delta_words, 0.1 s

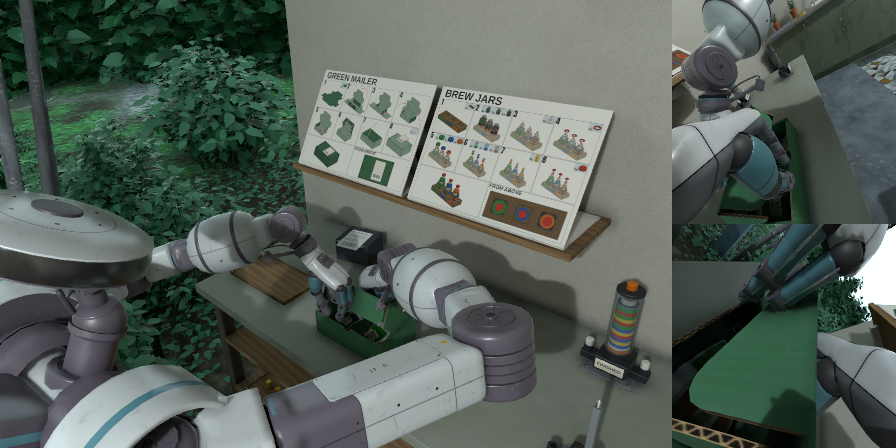R 80 852 1161, 33 89 33, -71 0 71, 12, tips 21 35 153, 23 81 155, 9 54 93. L -62 813 1076, 2 100 2, -88 1 47, 5, tips 22 -39 153, 24 -75 155, 8 -54 93. Camera 918, -3 46 89, 100 7 0

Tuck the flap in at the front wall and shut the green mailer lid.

R left 1 down 1 near 1 tipaway 0 close 1t502500500i500500500m500500500 L down 3 near 7 tipnear 1 ccw 7 tipleft 1 close 5t499495500i500503500m500500500
